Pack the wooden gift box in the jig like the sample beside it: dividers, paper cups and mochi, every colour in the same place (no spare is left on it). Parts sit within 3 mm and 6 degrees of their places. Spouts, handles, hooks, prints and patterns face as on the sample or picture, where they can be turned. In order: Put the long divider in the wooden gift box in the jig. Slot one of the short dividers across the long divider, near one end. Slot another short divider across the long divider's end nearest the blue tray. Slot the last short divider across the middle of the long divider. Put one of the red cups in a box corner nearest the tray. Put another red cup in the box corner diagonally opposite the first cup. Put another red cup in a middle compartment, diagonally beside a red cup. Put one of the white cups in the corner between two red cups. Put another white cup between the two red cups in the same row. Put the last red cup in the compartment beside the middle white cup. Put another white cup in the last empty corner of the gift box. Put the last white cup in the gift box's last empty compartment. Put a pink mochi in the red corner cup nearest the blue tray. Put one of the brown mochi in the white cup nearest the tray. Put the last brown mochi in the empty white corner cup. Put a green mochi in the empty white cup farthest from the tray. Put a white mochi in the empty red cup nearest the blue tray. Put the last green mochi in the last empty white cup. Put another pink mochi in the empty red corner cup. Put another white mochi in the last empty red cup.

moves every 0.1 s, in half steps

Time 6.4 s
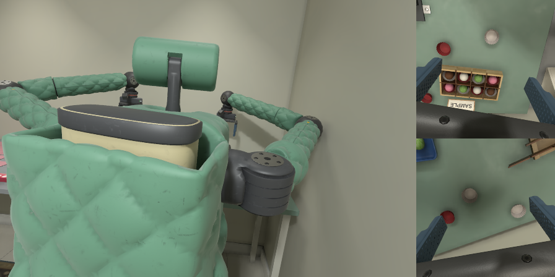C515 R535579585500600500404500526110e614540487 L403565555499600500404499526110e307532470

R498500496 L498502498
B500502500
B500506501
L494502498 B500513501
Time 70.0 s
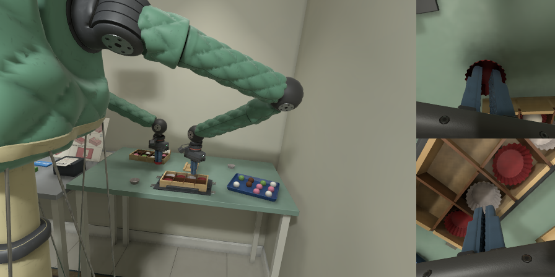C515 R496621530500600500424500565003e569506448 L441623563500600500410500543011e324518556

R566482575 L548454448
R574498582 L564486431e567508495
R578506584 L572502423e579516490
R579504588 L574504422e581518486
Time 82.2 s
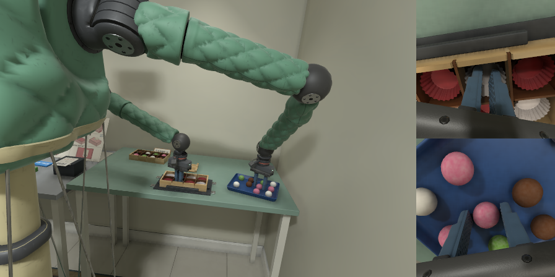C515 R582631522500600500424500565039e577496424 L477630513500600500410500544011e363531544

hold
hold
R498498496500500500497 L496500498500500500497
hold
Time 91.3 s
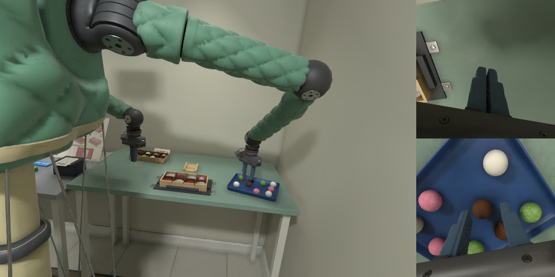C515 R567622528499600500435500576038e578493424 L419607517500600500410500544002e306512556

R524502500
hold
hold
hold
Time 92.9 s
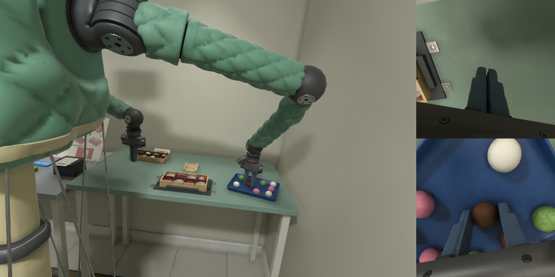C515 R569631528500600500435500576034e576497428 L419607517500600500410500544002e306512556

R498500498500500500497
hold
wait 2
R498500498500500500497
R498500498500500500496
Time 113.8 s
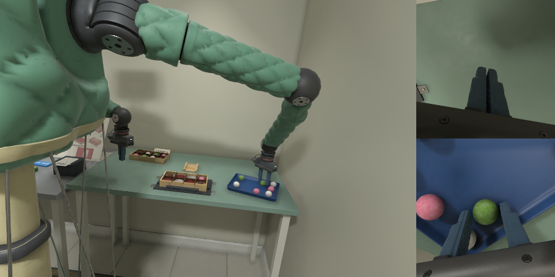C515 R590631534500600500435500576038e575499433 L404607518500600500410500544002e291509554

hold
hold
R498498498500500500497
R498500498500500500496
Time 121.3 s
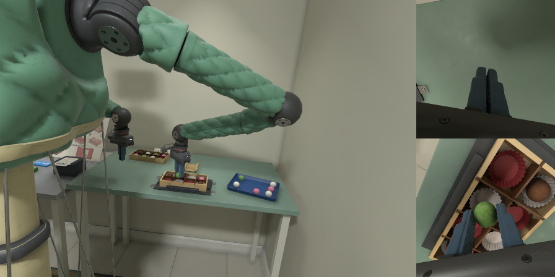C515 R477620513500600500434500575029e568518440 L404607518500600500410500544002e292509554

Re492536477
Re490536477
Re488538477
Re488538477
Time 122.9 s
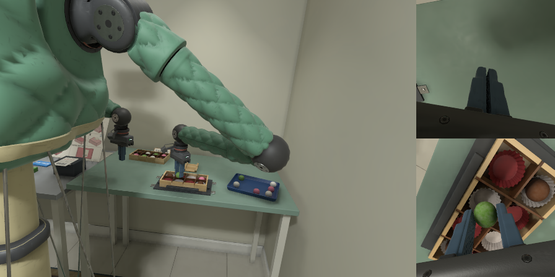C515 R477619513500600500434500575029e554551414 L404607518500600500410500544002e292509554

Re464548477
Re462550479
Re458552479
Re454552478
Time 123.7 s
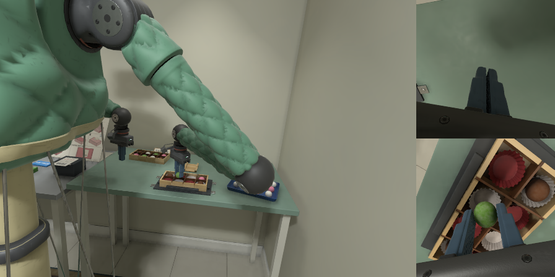C515 R477620513500600500434500575029e542565405 L404607518500600500410500544002e292509554

R498530498500502500500
R498534496
R498530498
R498522498
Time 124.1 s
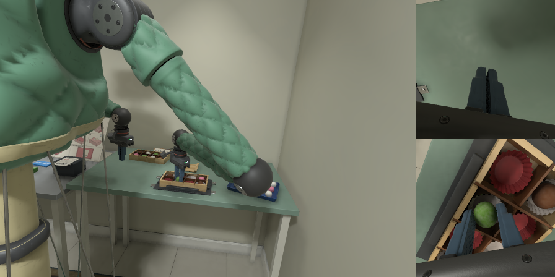C515 R477626513500600500435500576029e541566404 L404607518500600500410500544002e292509554

R498512500500500500510
R498506500500500500504
hold
R498502498
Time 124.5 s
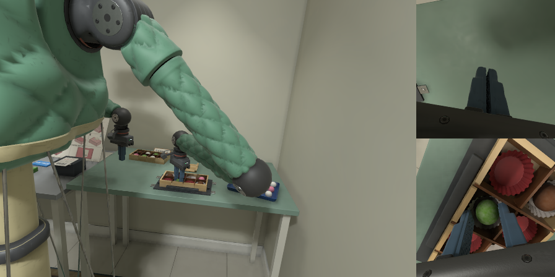C515 R477627513500600500435500576033e541567404 L404607518500600500410500544002e292509554

hold
hold
hold
R498472498
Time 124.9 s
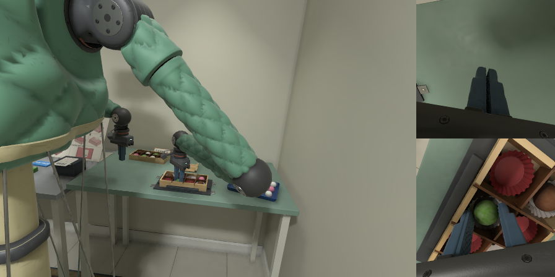C515 R477627513500600500435500576033e541567404 L404607518500600500410500544002e292509554

R504448498
R538446497500502500500
R575466492500506500505
R601484490500510500500
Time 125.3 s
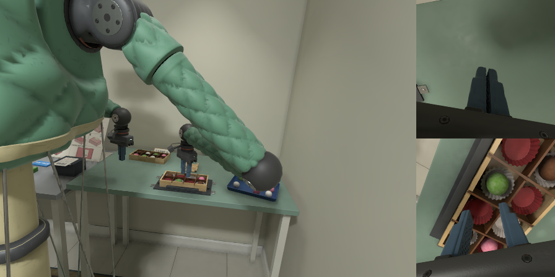C515 R487617512500600500437500577038e547561402 L404607518500600500410500544002e292509554

R611500489500510500500
R619506489500510498500
R615506489500510498500
R615506489500510500500
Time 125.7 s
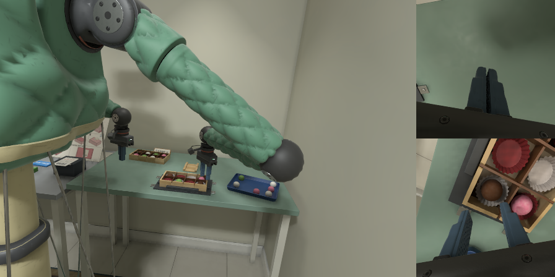C515 R512618510500600500443500582038e556548394 L404607518500600500410500544002e292509554

R613506489500510500500
R617506491500510498500
R617506489500510498500e529450490
R617506489500510500500
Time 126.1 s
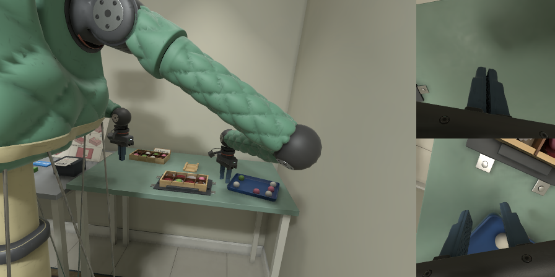C515 R534620509500600500448500585038e562537388 L404607518500600500410500544002e292509554

R615504489500510500500
R615504489500510500500
R615506489500510498500
R617506489500510498500
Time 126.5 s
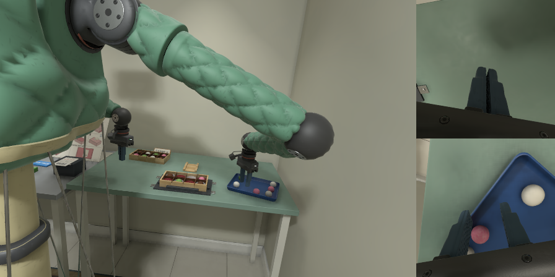C515 R562621506500600500455500589038e566528386 L404607518500600500410500544002e291509554

R615504489500510498500
R615504491500510500500
R605506490500508500500
R581502492500506498500
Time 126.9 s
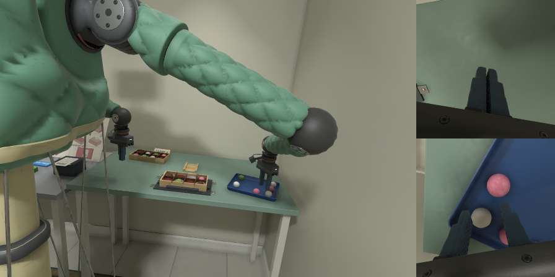C515 R583622505499600500460500592038e568525386 L404607518500600500410500544002e291509554

R553500494500504498500
R522500496500502498500
R504500496
hold
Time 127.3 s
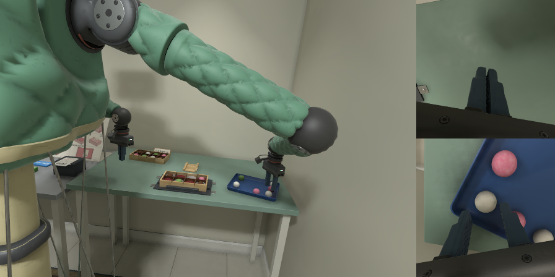C515 R590622504500600500462500593038e568525387 L404607518500600500410500544002e291509554

hold
R498516498
R496532498
R496540498
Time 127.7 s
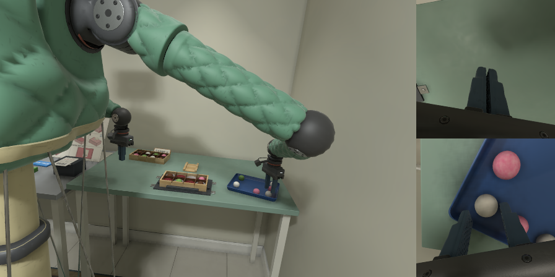C515 R590627504500600500462500593038e567527387 L404607518500600500410500544002e291509554

R496534498
R498524498
R498514498
hold
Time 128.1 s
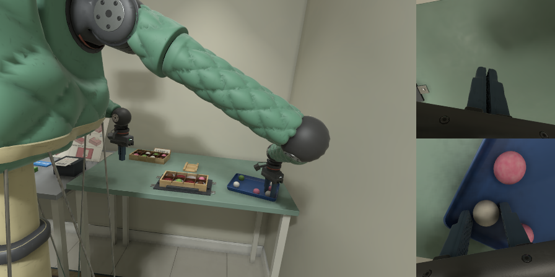C515 R590631504500600499462501593038e565531388 L404607518500600500410500544002e291509554

hold
R498500498502500500497
R498500498502500500496
hold
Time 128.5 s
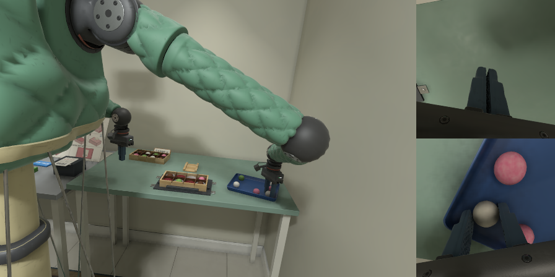C515 R590631504500600500462500593034e565531388 L404607518500600500410500544002e291509554

R498500500500500500497
hold
hold
hold
R498500498500500498497
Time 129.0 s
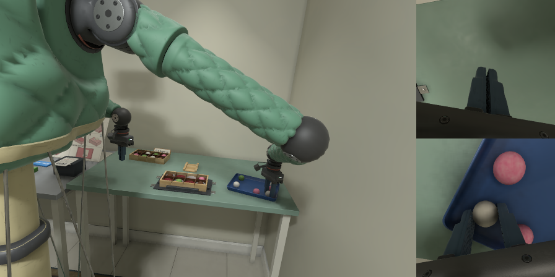C515 R590631504500600500462500593031e565531388 L404607518500600500410500544002e291509554

R498500498500500500496
R498500498500500500509
R498500498500500500497
R498500498500500500496
hold
R498498498500500500509
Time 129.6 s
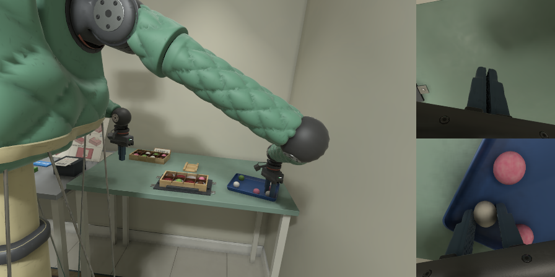C515 R590631504500600500462500593028e565531388 L404607518500600500410500544002e291509554

R498498498500500498509
R498500498500500498509
hold
hold
R496500498500500500509
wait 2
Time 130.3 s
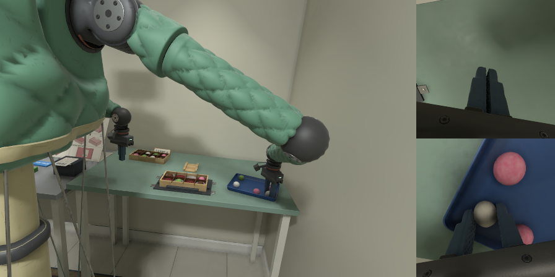C515 R590631504500600500462500593029e565531388 L404607518500600500410500544002e291509554

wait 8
R498494498
R498488498
R498472498
R494458498
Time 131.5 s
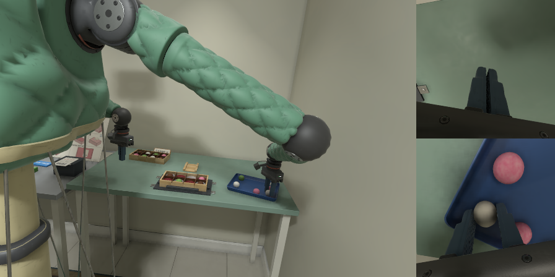C515 R590630504500600500462500593029e566529388 L404607518500600500410500544002e291509554

R478442498500498500500
R454438500500496500500
R424458502500494500500
R401486504500492500500
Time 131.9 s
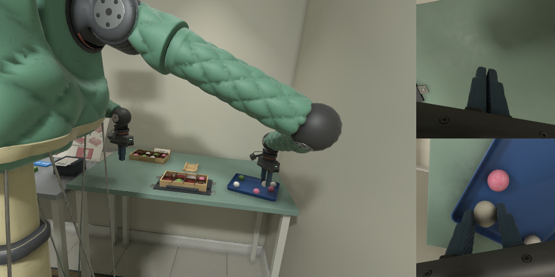C515 R581618505501600500460500591029e569522385 L404607518500600500410500544002e291509554

R391502506500490502500
R389502507500488502500
R393502508500490500500
R391502508500490500500
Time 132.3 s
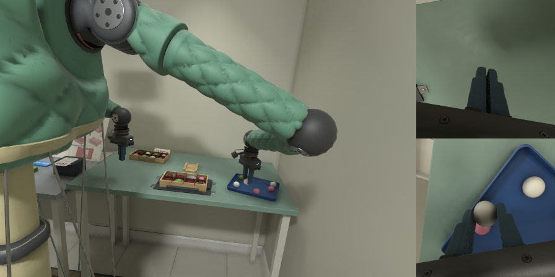C515 R559618507501600500453500588029e567527386 L404607518500600500410500544002e291509554

R387502505500490500500
R389502507500490500500
R391502508500490500500
R391504506500490502500
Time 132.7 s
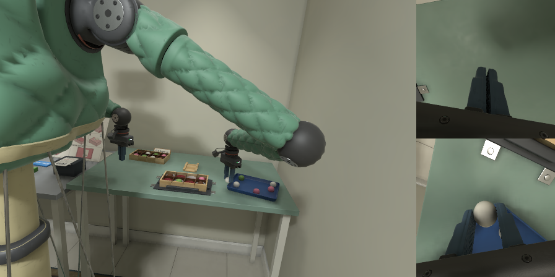C515 R536619508501600500447501585029e563536388 L404607518500600500410500544002e291509554

R389502507502490502500
R389502505500490500500
R389502505500490500500
R389502507500490500500
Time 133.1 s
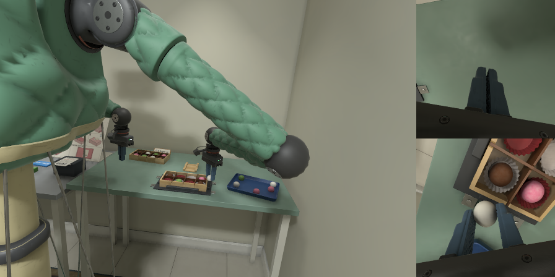C515 R513619510500600500441500580029e557546393 L404607518500600500410500544002e292509554

R393502508500490500500
R401504506500490500500
R425502504500492502500
R450502500
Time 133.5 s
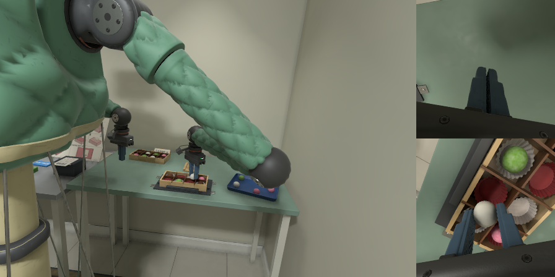C515 R494619512500600500435500576029e550557399 L404607518500600500410500544002e292509554

R476500498500498500500
hold
hold
hold
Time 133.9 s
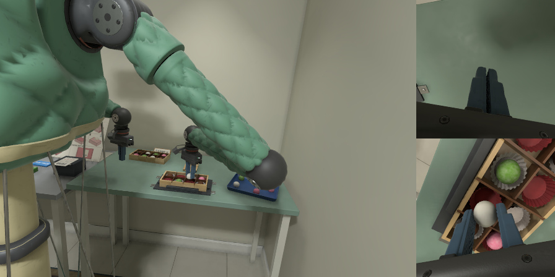C515 R491619512500600500435500576029e549558400 L404607518500600500410500544002e292509554

R500516500e499500510
R500530502
R498534500
R498530498
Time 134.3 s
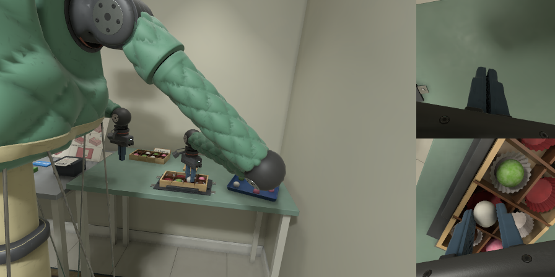C515 R491625512500600500435500576029e548559400 L404607518500600500410500544002e292509554

R498522498
R498514498502500500510
R498506498502500500504
hold
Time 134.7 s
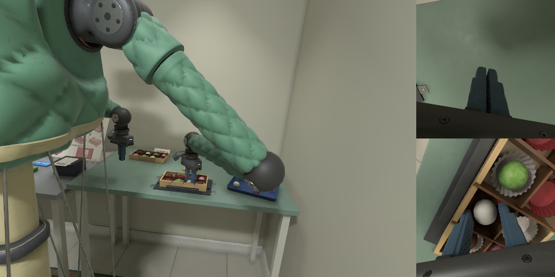C515 R491627512500600500435500576034e547560399 L404607518500600500410500544002e292509554

hold
hold
hold
R498474500
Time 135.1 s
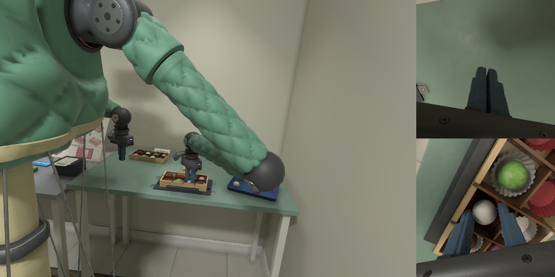C515 R491627512500600500435500576033e547560399 L404607518500600500410500544002e292509554

R502448502
R529446514500502498500
R560466527500504500506
R581486538500506500500
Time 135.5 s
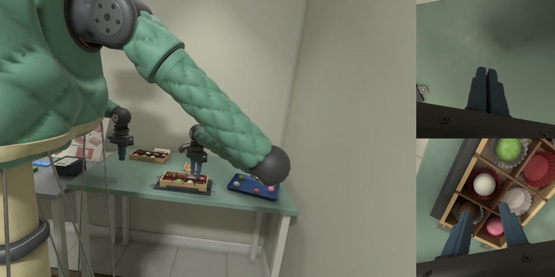C515 R499618516500600500436500577039e551555401 L404607518500600500410500544002e292509554

R593500543500506500500
R595506543500506500500
R593506543500506500500
R593508543500508498500
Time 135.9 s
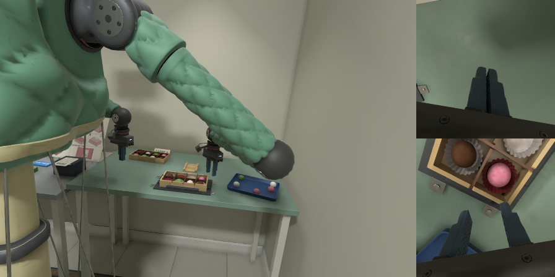C515 R519619526500600500439500580039e554552404 L404607518500600500410500544002e292509554

R593508545500508498500
R595506545500506498500
R595506545502506500500
R595508543502506500500
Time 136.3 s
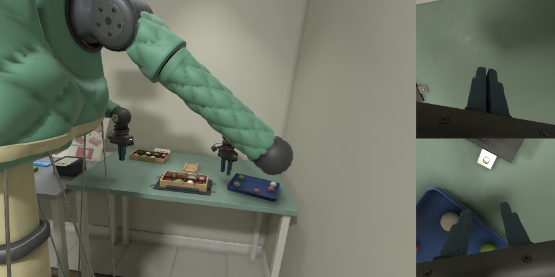C515 R537620534500600500443500582039e555550409 L404607518500600500410500544002e292509554

R593508543500506498500
R589506541500506498500
R581504538500506498500
R564502529502506498500
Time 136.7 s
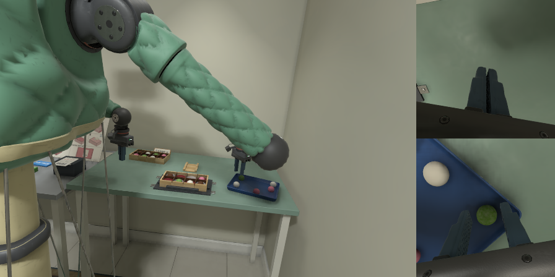C515 R558622544500600500447500585039e554550417 L404607518500600500410500544002e292509554

R539502517
R518500505
hold
hold
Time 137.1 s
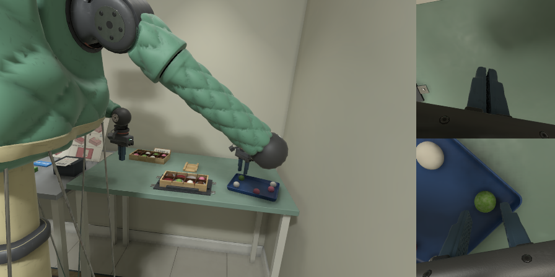C515 R562622546500600501448500585039e554550420 L404607518500600500410500544002e292509554

R498500500
R498504500
R498518498498500500500
R498532498
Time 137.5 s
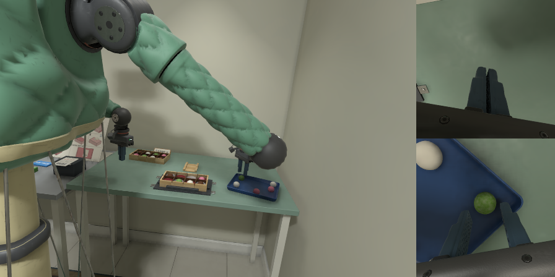C515 R562625546500600500448500585039e554550420 L404607518500600500410500544002e292509554

R496538498
R498534498
R498526498500500500500
R498514498
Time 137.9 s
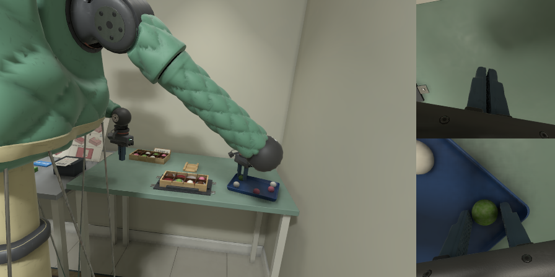C515 R562631546500600499448500585039e552553421 L404607518500600500410500544002e292509554

hold
hold
R498500498500500500497
R498500498500500500496
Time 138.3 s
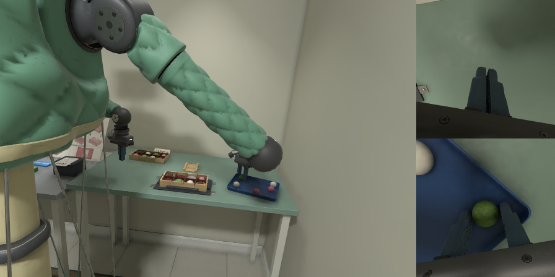C515 R562632546500600499448500585035e551553421 L404607518500600500410500544002e292509554

hold
R498498500500500500497
hold
R498500498
R498500498500500500497
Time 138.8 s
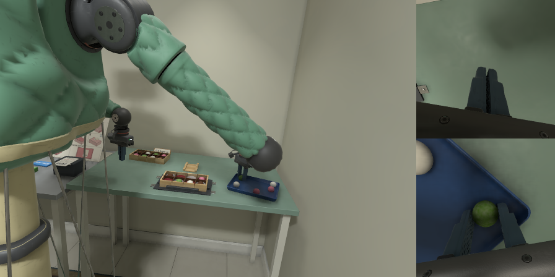C515 R562632546500600499448500585032e551553422 L404607518500600500410500544002e292509554

hold
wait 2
R496500498500500498496
R496500498500500498509
R498500498500500500497
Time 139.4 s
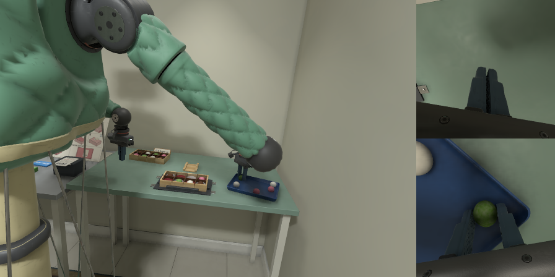C515 R562632546500600499448501585029e551554422 L404607518500600500410500544002e292509554

R498500498500500500496
R498498498500500500509
R498498498500500500497
hold
